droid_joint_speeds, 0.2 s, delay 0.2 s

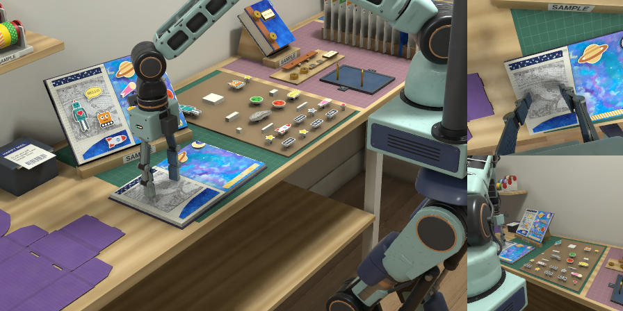R joints -40 55 11 74 -11 53 50, 447 439 41, -1 0 -100, 5 -100 0, 70. Torso joints 353. Base. Camera -633 1444 917, 57 -66 -49, -77 -63 -4

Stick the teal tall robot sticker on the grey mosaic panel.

[0.36, -0.42, 0.15, 0.68, -0.14, -0.28, -0.73, 0.35, 0.000, 0.000, 0.000, 0.00]
